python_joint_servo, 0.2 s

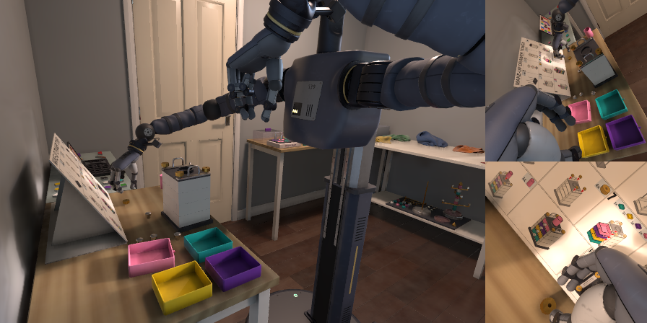R joints 58 52 -72 68 86 -40 -18, 640 -352 68, 0 0 -100, 89 45 0, 32, tips 15 23 124, 24 70 126, 6 70 126, -10 41 66, -21 39 59. L joints 95 74 -70 115 118 -78 -24, 420 249 397, 0 0 -100, -34 94 0, 26, tips 15 -26 124, 24 -67 125, 6 -67 125, -10 -40 66, -21 -39 60. Torso joints 757. Base. Camera 649 680 437, -41 -87 -26, -91 42 3
right.servo_j([1.009, 0.900, -1.254, 1.185, 1.495, -0.694, -0.309])
right.gripper.move(0.032)
right.move_thumb(0.015, 0.023, 0.124)
right.move_index(0.024, 0.070, 0.126)
right.move_middle(0.006, 0.070, 0.126)
right.move_ring(-0.010, 0.041, 0.066)
right.move_little(-0.021, 0.039, 0.059)
left.servo_j([1.658, 1.289, -1.219, 2.011, 2.060, -1.366, -0.427])
left.gripper.move(0.026)
left.move_thumb(0.015, -0.026, 0.124)
left.move_index(0.024, -0.067, 0.125)
left.move_middle(0.006, -0.067, 0.125)
left.move_ring(-0.010, -0.040, 0.066)
left.move_little(-0.021, -0.039, 0.060)
torso.move(0.757)
base.move(0.000, 0.000, 0.000)

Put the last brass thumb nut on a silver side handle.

right.servo_j([0.993, 0.885, -1.250, 1.156, 1.505, -0.680, -0.337])
right.gripper.move(0.033)
right.move_thumb(0.015, 0.023, 0.125)
right.move_middle(0.006, 0.071, 0.126)
right.move_ring(-0.010, 0.041, 0.065)
left.servo_j([1.658, 1.288, -1.219, 2.010, 2.060, -1.366, -0.427])
left.move_middle(0.006, -0.068, 0.125)
left.move_ring(-0.010, -0.041, 0.066)
